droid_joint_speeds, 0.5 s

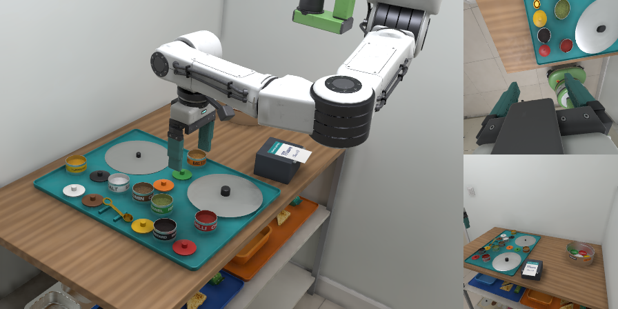R joints -102 84 94 109 -83 -88 -8, 614 296 285, 0 0 -100, 0 -100 0, 94. Torso joints 563. Base. Camera 41 1154 893, 42 -76 -50, -84 -53 10

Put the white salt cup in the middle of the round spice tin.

[0.00, 0.00, 0.00, 0.00, 0.00, 0.00, 0.00, 0.00, 0.000, 0.177, -0.081, -0.035]
